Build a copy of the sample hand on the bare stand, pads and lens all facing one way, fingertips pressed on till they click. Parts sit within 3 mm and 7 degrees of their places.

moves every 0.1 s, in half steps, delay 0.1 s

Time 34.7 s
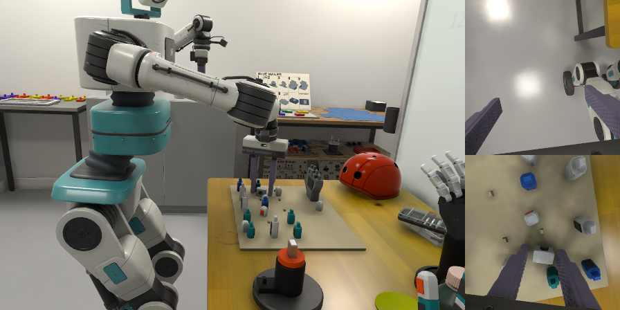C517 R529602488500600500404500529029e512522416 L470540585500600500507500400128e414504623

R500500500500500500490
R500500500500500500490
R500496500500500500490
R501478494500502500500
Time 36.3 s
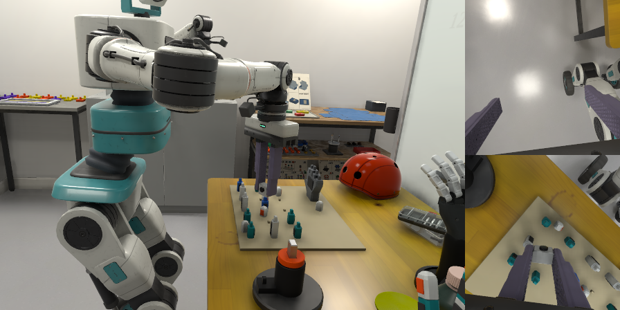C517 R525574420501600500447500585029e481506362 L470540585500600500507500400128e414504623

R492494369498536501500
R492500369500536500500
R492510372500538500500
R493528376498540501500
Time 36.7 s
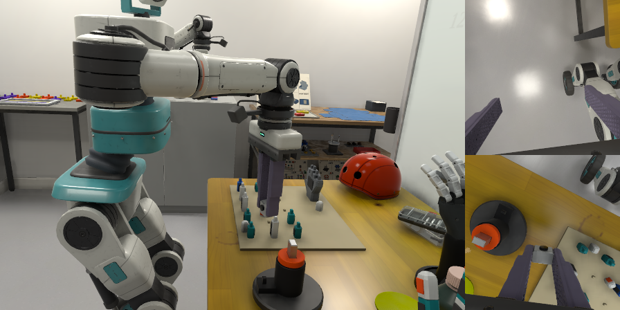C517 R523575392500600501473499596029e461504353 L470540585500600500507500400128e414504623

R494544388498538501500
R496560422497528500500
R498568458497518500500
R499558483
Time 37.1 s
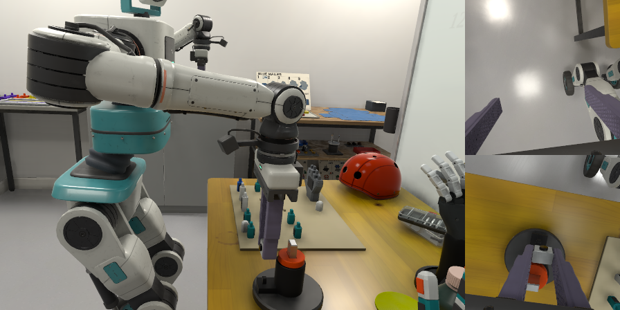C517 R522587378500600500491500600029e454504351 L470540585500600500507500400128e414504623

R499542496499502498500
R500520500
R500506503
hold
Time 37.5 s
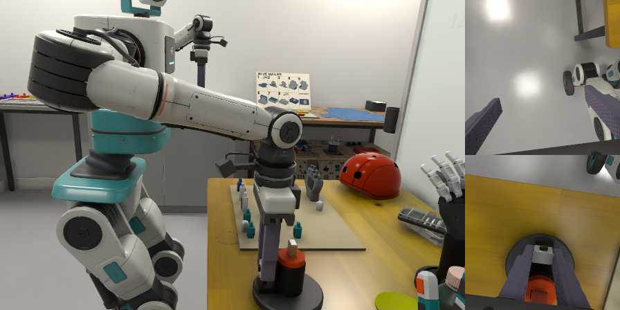C517 R522592378500600500492500600029e454505351 L470540585500600500507500400128e414504623

R500500500
hold
R502502503
R504506505
R502508503
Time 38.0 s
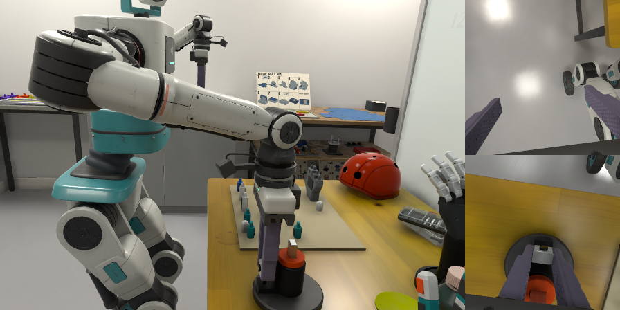C517 R522593378500600500492500600029e455505351 L470540585500600500507500400128e414504623

R503510500
R502510499
R500512500
R503514500
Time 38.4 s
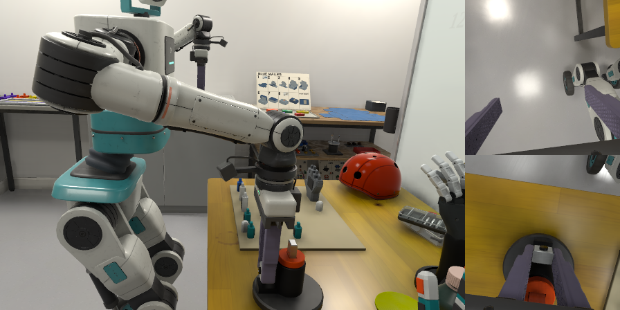C517 R522595378500600500492500600029e455506351 L470540585500600500507500400128e414504623

R503512500
R503510500
R503510500
hold
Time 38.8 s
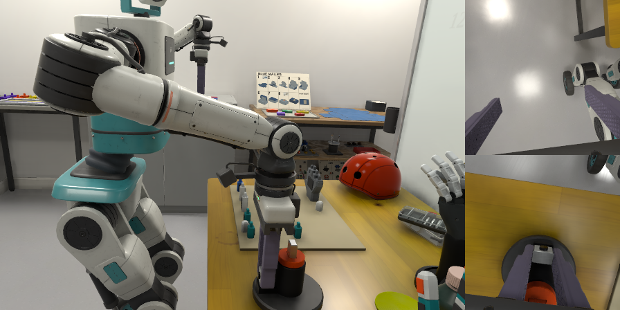C517 R522597378500600500492500600029e456506351 L470540585500600500507500400128e414504623

hold
R502502499500500500500
hold
hold
hold
R500500500500500500500
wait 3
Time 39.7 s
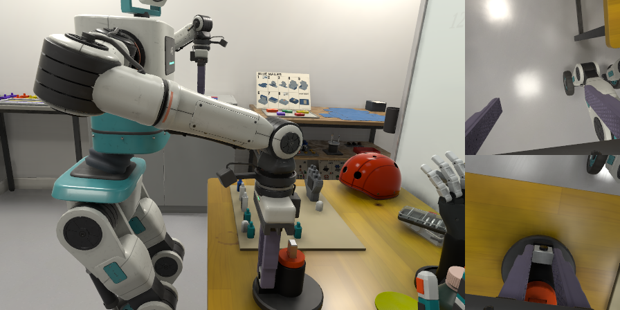C517 R522597378500600500492500600029e456506351 L470540585500600500507500400128e414504623

R500500500500500500514
R500500500500500500511
hold
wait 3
R500496500
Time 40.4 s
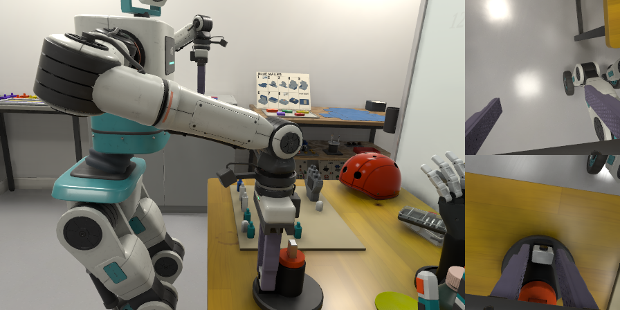C517 R522597378500600500492500600040e456506351 L470540585500600500507500400128e414504623

R501480502
R501458502
R502434503
R506416511500496500506
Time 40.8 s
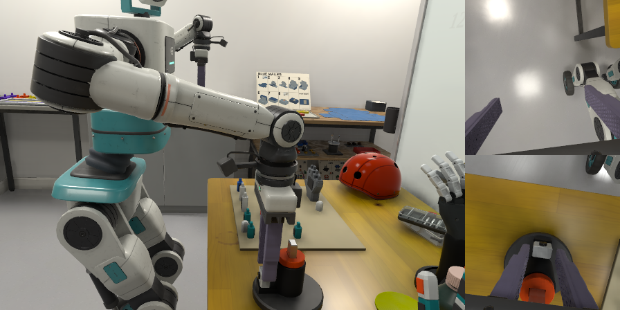C517 R522588378500600500492500600040e454505351 L470540585500600500507500400128e414504623

R517412538500478500500
R529420566500462500500
R539438593501454502500
R545454607501454502500
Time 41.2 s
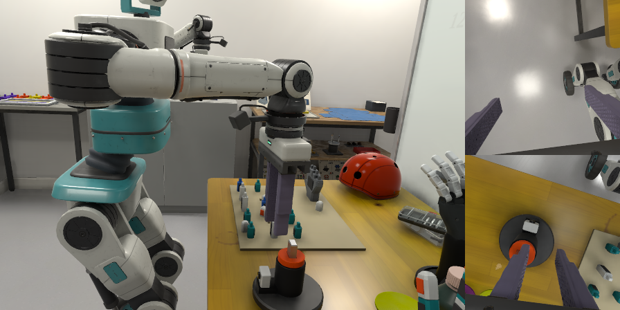C517 R528571391500600500468500595046e463505353 L470540585500600500507500400128e414504623

R548468614500454500500e600500544
R549476619500454500500
R549484619500456500500
R549490619500458500500
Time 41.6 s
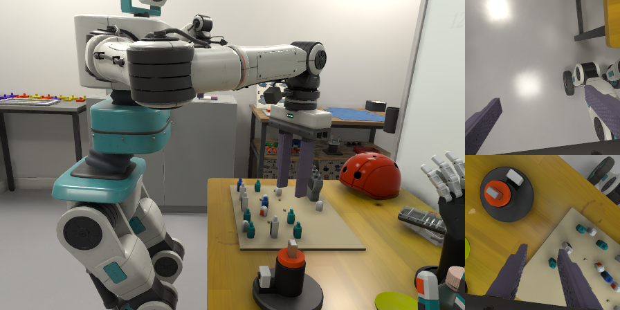C517 R540565420500600500435500576046e485505365 L470540585500600500507500400128e414504623

R552494619502458499500
R550498620502456499500
R549502619502456499500
R551506618502458499500
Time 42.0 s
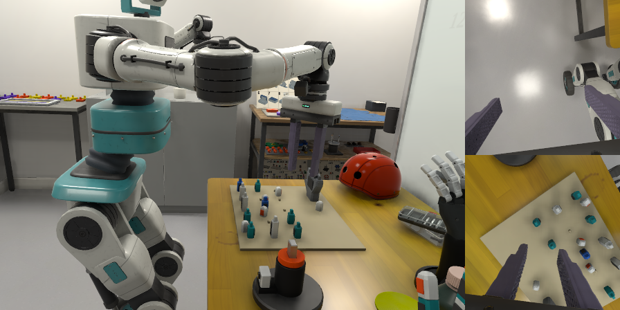C517 R550564443499600500416499554046e503506385 L470540585500600500507500400128e414504623

R552508619500458497500
R552512619500456497500
R551516618502454499500
R550520613502454499500
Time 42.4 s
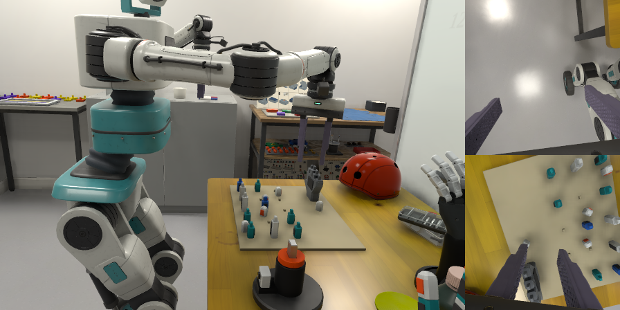C517 R562567472498600500402499519046e514506411 L470540585500600500507500400128e414504623

R544524600502456496500
R537528580502460496500
R525528552500470497500
R516524528500482497500
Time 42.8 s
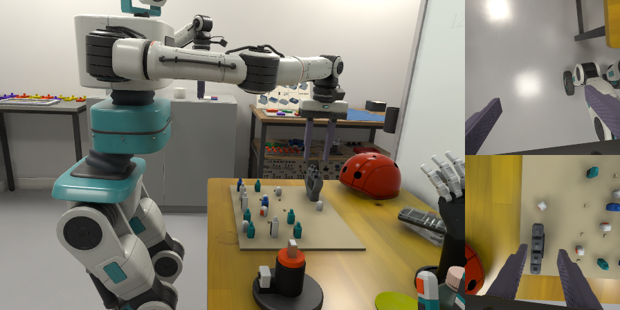C517 R568572487499600499400499494046e515506434 L470540585500600500507500400128e414504623

R510516510
R504506502502498499500
hold
hold
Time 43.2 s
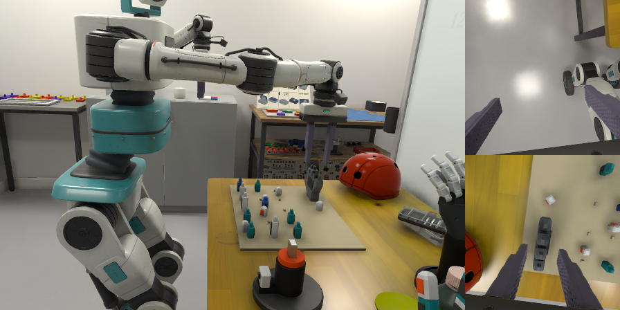C517 R569574488500600500400500491046e515507436 L470540585500600500507500400128e414504623

R500518497
R499538498
R499554498
R500556500
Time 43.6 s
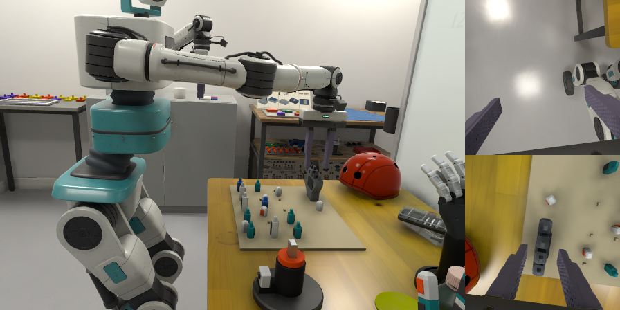C517 R569582488500600500400500491046e514511436 L470540585500600500507500400128e414504623

R500548500
R500536500
R500524500
R500514500500500500460
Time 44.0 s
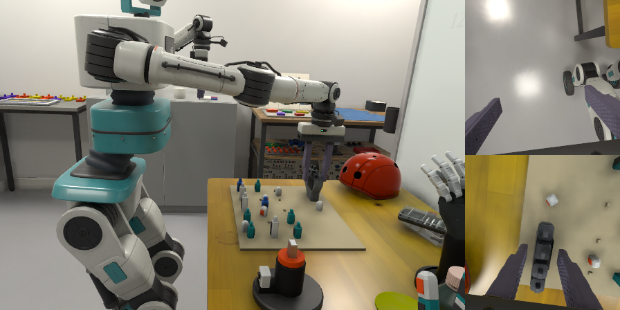C517 R569590488500600500400500491046e514515437 L470540585500600500507500400128e414504623

R501506502500500500460
R500502500500500500460
hold
hold
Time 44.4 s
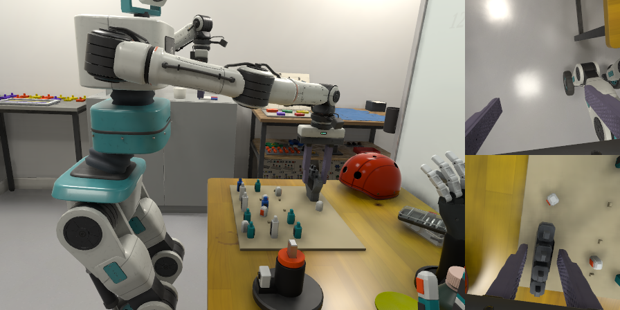C517 R569590488500600500400500491028e514515437 L470540585500600500507500400128e414504623

R500500500500500500472
R500496500
R500480500
R500458500
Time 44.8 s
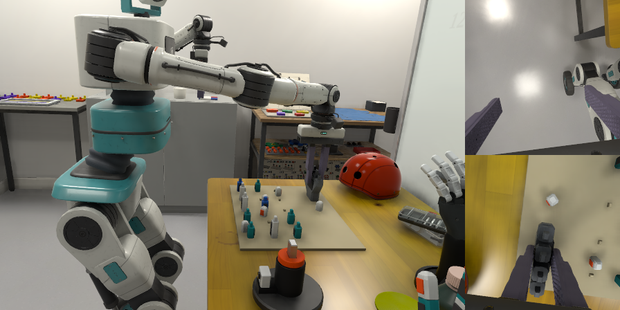C517 R569589488500600500400500491026e514514437 L470540585500600500507500400128e414504623

R497442490
R491438472
R482438441
R471444414
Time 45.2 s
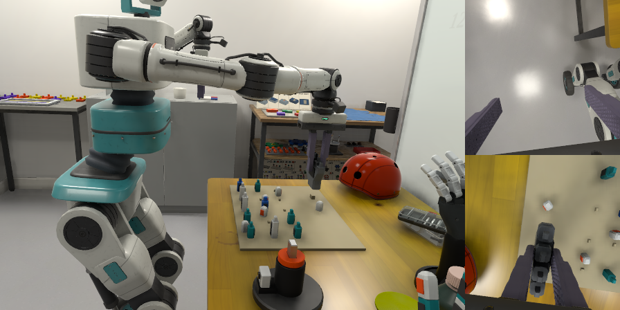C517 R567576481501600500400501491026e515508426 L470540585500600500507500400128e414504623

R466452395
R463460387
R462466385
R461470384
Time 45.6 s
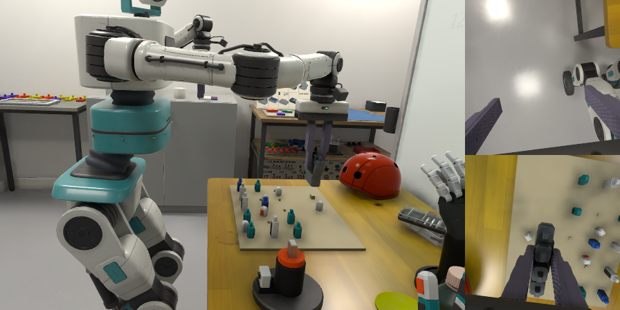C517 R559567458501600500400501491026e511505400 L470540585500600500507500400128e414504623

R462474383
R462476383
R462478383498502501500
R459480382
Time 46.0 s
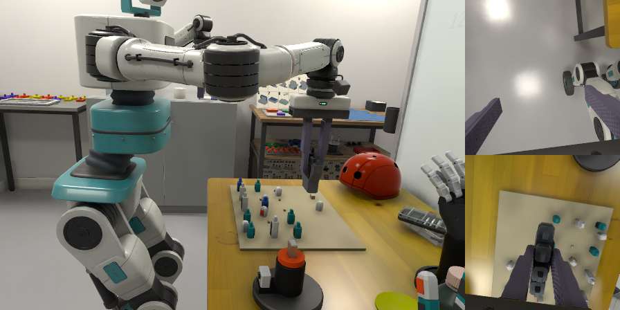C517 R550561429501600500400501492026e499504378 L470540585500600500507500400128e414504623

R459482382
R462484383
R464488381
R462490383
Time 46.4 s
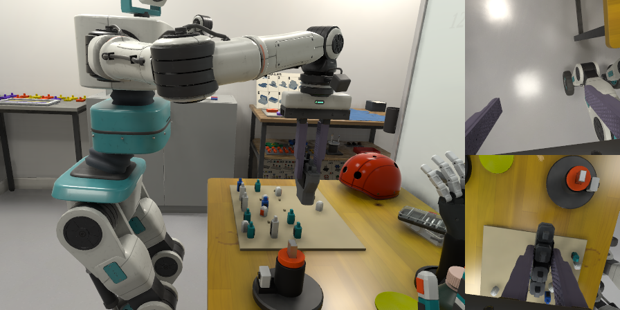C517 R542558407500600500400500492026e482503363 L470540585500600500507500400128e414504623

R462496385
R465500393
R471508411
R479514433
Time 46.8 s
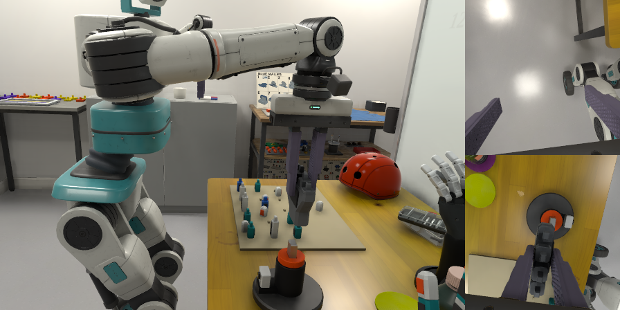C517 R534559382500600500400500492026e466502355 L470540585500600500507500400128e414504623

R488520461
R495522484
R499516496
hold
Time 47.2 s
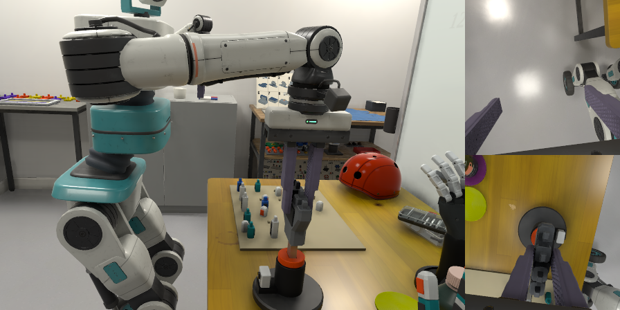C517 R533562379500600500400500492026e463503353 L470540585500600500507500400128e414504623

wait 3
R500502500
R499506498
R499510498
R500510500
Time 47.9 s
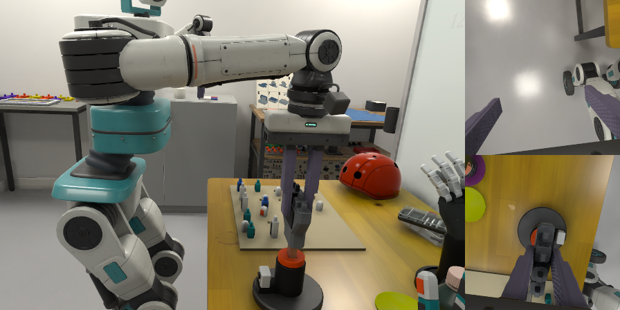C517 R533563378500600500400500492026e462503353 L470540585500600500507500400128e414504623

R500510500
R500510500
R500510500
R500510500
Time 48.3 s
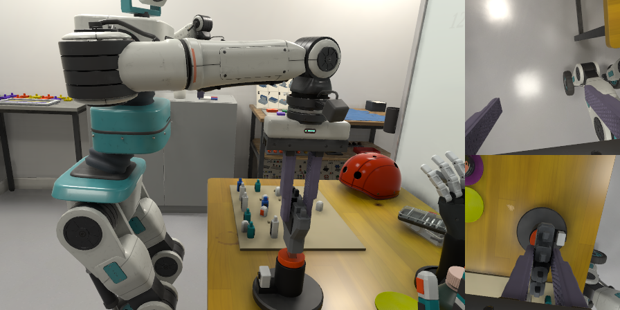C517 R533566378500600500400500492026e462504353 L470540585500600500507500400128e414504623

R500510500
R500510500
R500508500
R500508500
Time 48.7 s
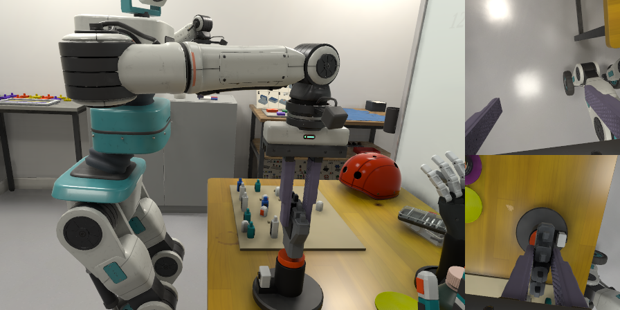C517 R533568378500600500400500492026e462504353 L470540585500600500507500400128e414504623

R500510500
R500510500
R500510500
R500506500
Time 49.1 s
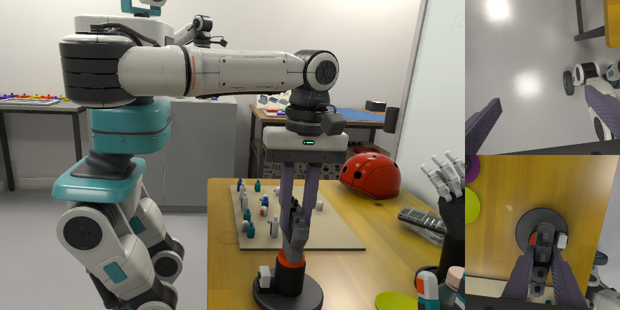C517 R533570378500600500400500492026e462504353 L470540585500600500507500400128e414504623

R500506500
hold
hold
R500500500
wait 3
R500500500500500500515
R500500500500500500511
hold
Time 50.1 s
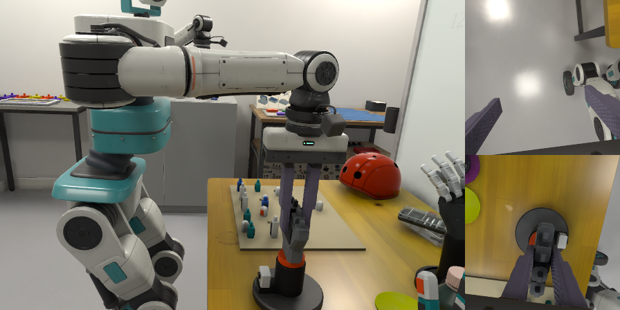C517 R533570378500600500400500492033e462504353 L470540585500600500507500400128e414504623

hold
R500494500
R500476500
R500456503
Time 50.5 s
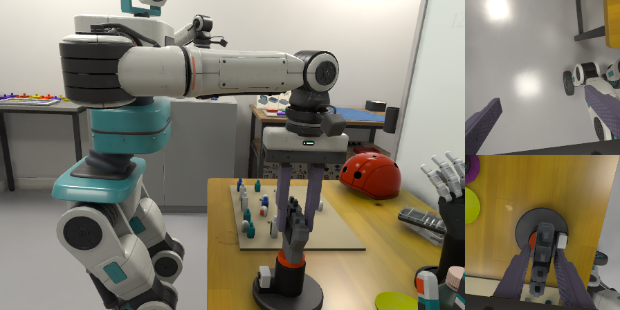C517 R533568378500600500400500492037e462504353 L470540585500600500507500400128e414504623

R499442506500498500500
R497442522500488500491
R492458555500472500500
R483476586500458500500
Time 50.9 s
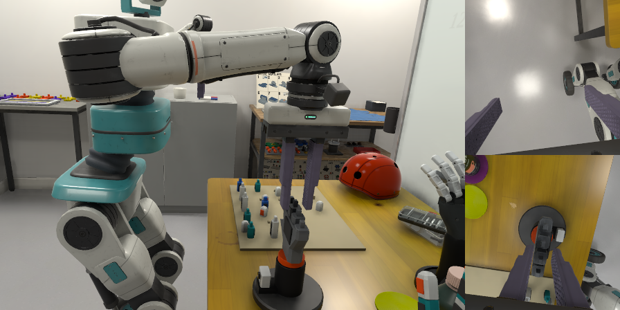C517 R532558382500600500401500485028e464503354 L470540585500600500507500400128e414504623

R480492612500450500500
R478504626500450500500
R476512630501452502500e560502529
R476516630501454502500
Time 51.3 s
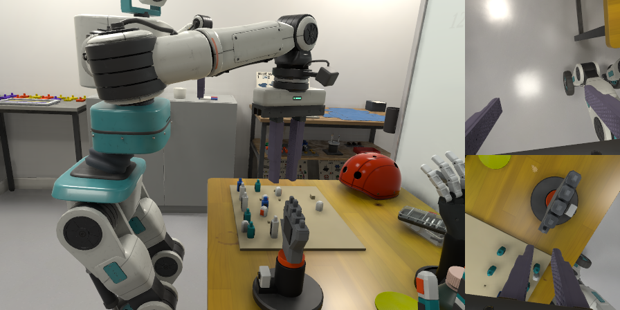C517 R527557410500600500415500447028e475503358 L470540585500600500507500400128e414504623

R478520628501456502500
R478524628501458502500
R477528627503458500500
R477530627503456500500
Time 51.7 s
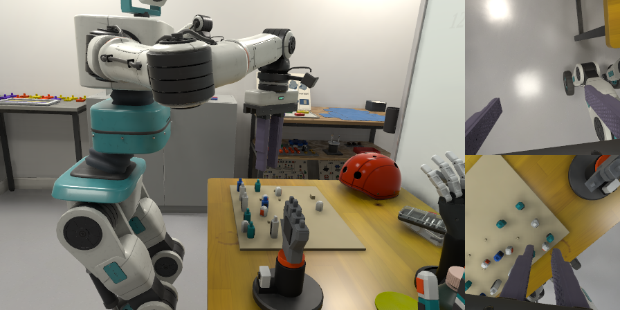C517 R522562438500600499437500423028e492506371 L470540585500600500507500400128e414504623

R477532627502456499500e574514589
R478534626500458500500e568516594
R477538624503458500500e558518602
R477544624503456500500
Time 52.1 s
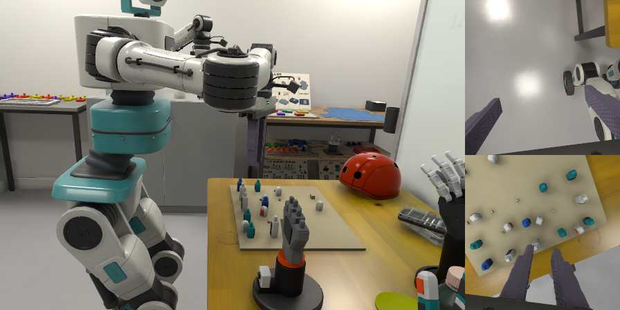C517 R518568462500600499461499408028e507510392 L470540585500600500507500400128e414503623

R479548620502454499500
R482550610502454499500
R484554593502458499500
R488554570503466500500
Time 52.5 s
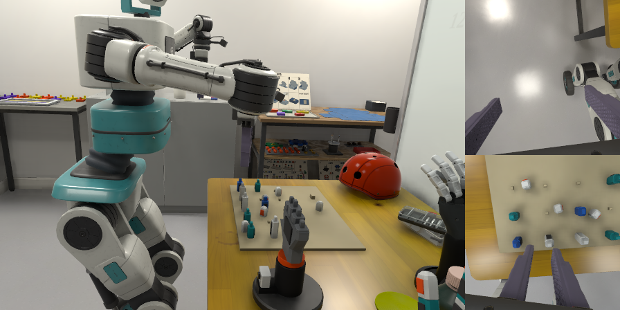C517 R513579487500600499495499400028e513515415 L470540585500600500507500400128e414504623

R493546541503478500500
R501532517502490499500
R501514504
R500504500
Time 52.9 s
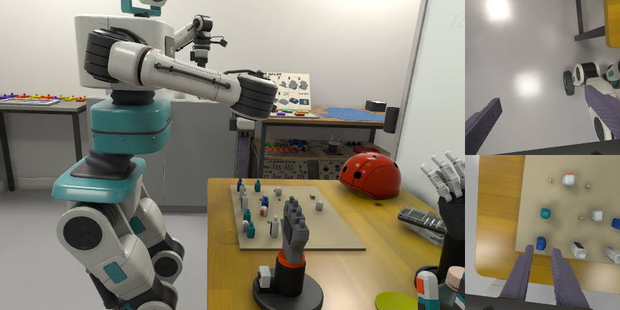C517 R512588496500600500509499400028e513519421 L470540585500600500507500400128e414504623

hold
hold
hold
R500514500
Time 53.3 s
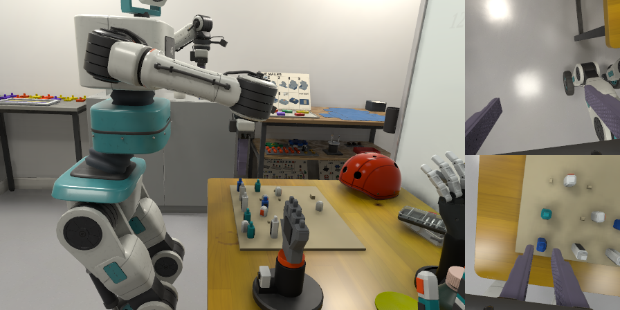C517 R512588495500600500509500400028e513519420 L470540585500600500507500400128e414504623

R500530500
R501542502
R500544503
R500538500
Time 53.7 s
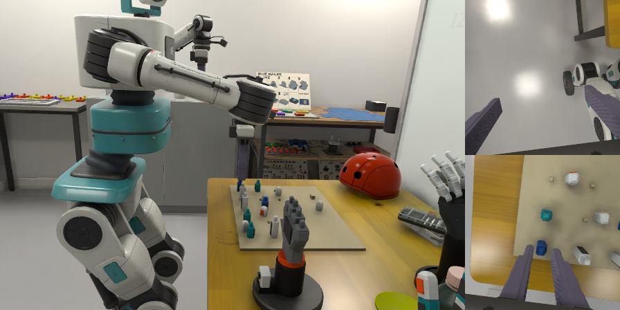C517 R512595496500600500509500400028e512523421 L470540585500600500507500400128e414504623

R500528500
R500518500
R500512500500500500472
hold
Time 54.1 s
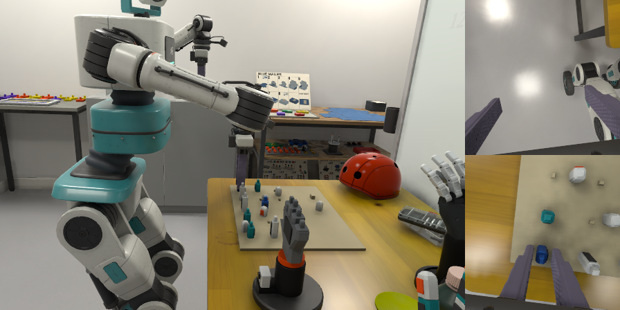C517 R512600496500600500509500400028e512525421 L470540585500600500507500400128e414504623

hold
hold
hold
hold
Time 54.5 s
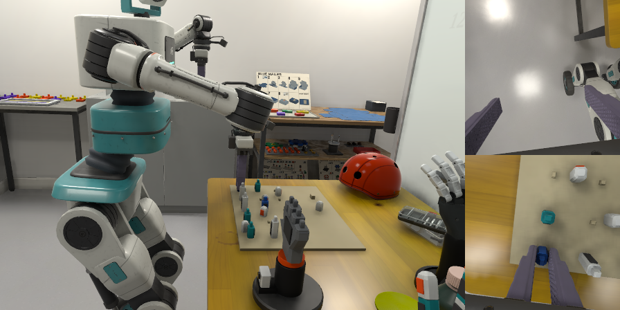C517 R512601496500600500509500400017e512525421 L470540585500600500507500400128e414504623

R500496500
R500476500
R501452494500502500500
R507432469500514500500
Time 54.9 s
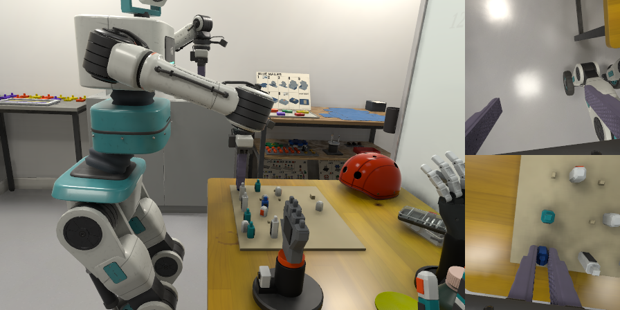C517 R512597496500600500509500400017e512522420 L470540585500600500507500400128e414504623

R510420441500530500500
R515420412500538500500
R518426395498542501500
R519434384500542503500
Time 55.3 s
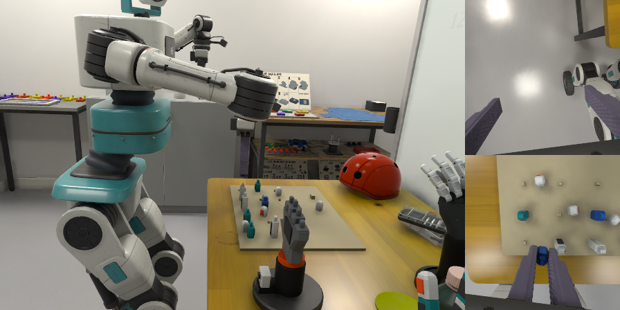C517 R515578478501600501482501402017e511514402 L470540585500600500507500400128e414504623

R519442381500542503500
R521446377497540502500
R520450376497540502500
R522454374498540501500
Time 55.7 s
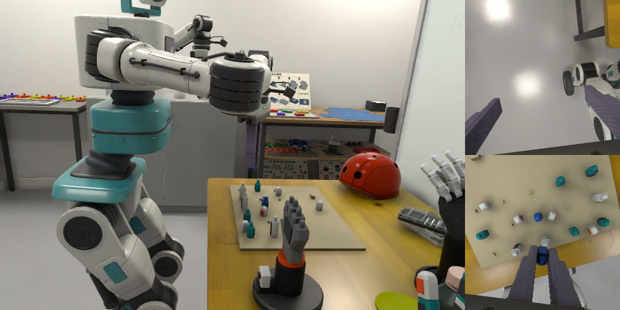C517 R519567455500600501457501410017e499508379 L470540585500600500507500400128e414504623

R522456374498540501500
R522458374498540501500
R522462372497540500500
R522466372497540500500
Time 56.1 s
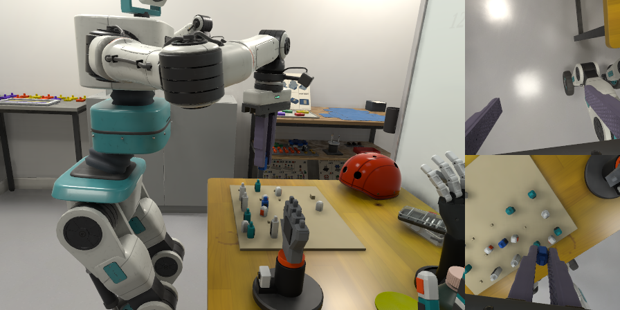C517 R524558428500600501431501427017e482504363 L470540585500600500507500400128e414504623

R522468372498540501500
R524472370498542501500
R524476370497544500500
R524484370497546500500
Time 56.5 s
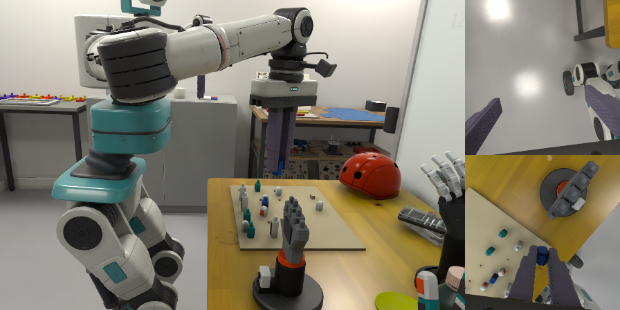C517 R529550396500600501410500456017e468502355 L470540585500600500507500400128e414504623

R522494372499546498500
R520510388499546498500
R517524411497542500500
R511534449497526500500
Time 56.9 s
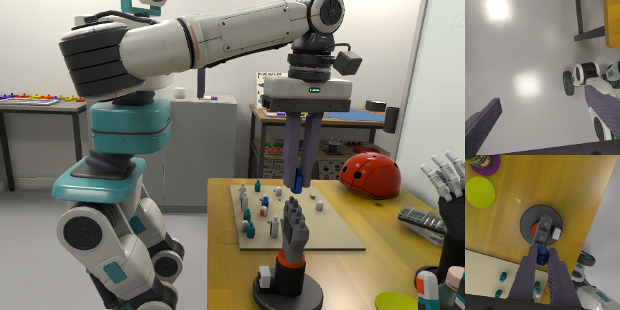C517 R533552372500600501401500488017e462502353 L470540585500600500507500400128e414504623

R505536481
R500524497
hold
hold
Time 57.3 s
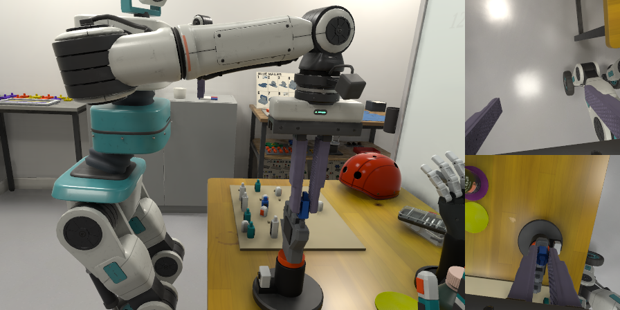C517 R533557369500600500400500492017e461503353 L470540585500600500507500400128e414504623

hold
R502502499
R502504499
R502508499
R503508500
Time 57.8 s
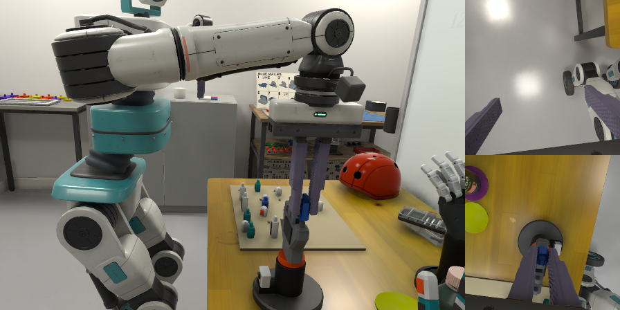C517 R534558369500600500400500492017e461503353 L470540585500600500507500400128e414504623

R501510502
R500510500
R499510498
R500512500
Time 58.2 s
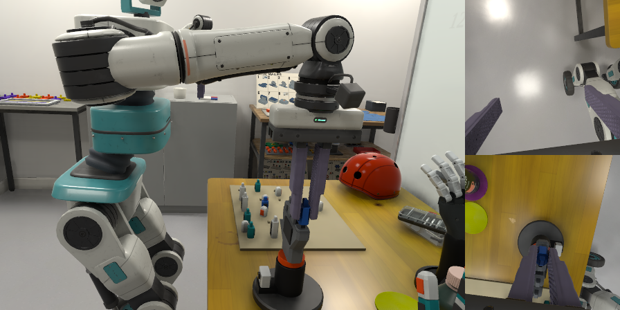C517 R534560369500600500400500492017e461503353 L470540585500600500507500400128e414504623

R500512500
R500510500
R500508500
hold
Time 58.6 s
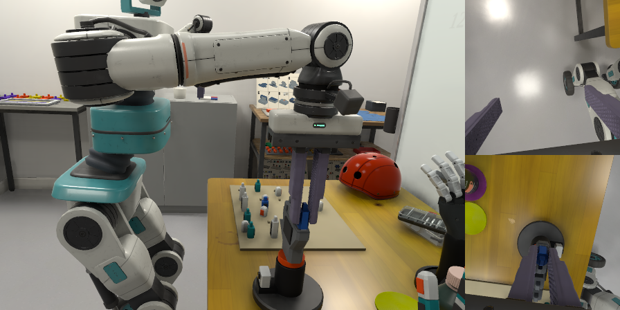C517 R534561369501600500400501492017e461503353 L470540585500600500507500400128e414504623

hold
R502502499
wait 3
R500500500
hold
hold
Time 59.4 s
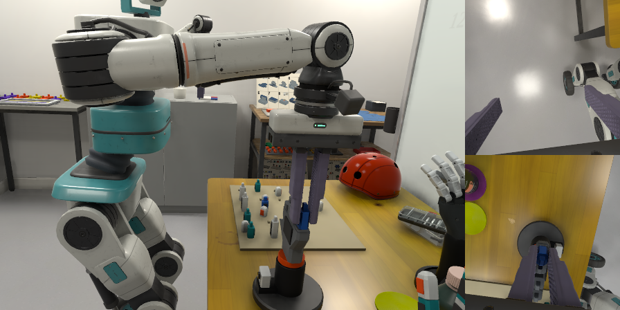C517 R534561369500600500400500492017e461503353 L470540585500600500507500400128e414504623

hold
hold
R500500500500500500515
R500500500500500500511
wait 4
